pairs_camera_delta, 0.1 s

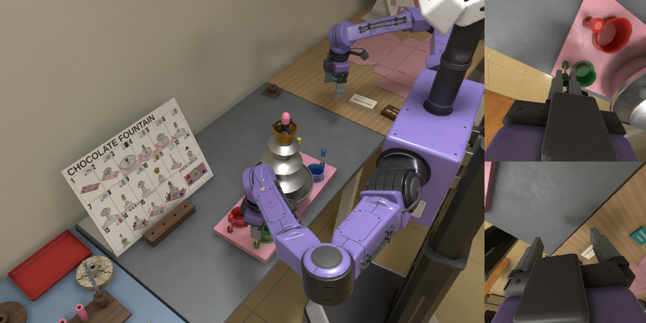R 328 -266 1606, 0 71 71, -20 -69 70, 94. L 42 197 1249, -1 71 71, 35 -66 67, 14. Base. Camera 1116, 0 -71 -71

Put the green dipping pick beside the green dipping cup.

R: position x=+0 y=+0 z=+0 grip=+1 | L: position x=+0 y=+3 z=+3 rotation rx=+0.1 ry=+0.0 rz=+0.1 grip=-14
